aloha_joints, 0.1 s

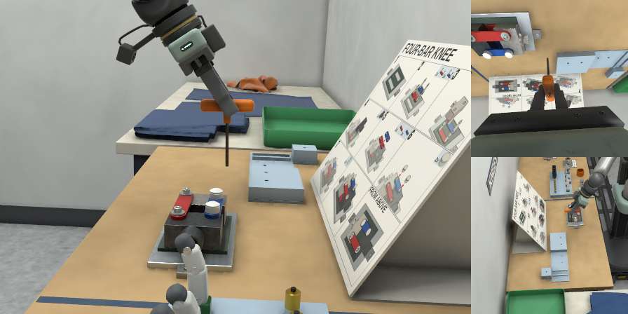R joints 68 11 22 118 -50 33 77, 322 -435 162, 4 -56 -83, 100 6 1, 17. Torso joints 406. Camera -444 -470 282, 97 3 -25, 4 -100 4
[1.190, 0.200, 0.377, 2.059, -0.866, 0.569, 1.343, 0.16, 0.406]

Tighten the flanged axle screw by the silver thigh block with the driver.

[1.167, 0.124, 0.335, 2.148, -0.864, 0.634, 1.483, 0.00, 0.406]
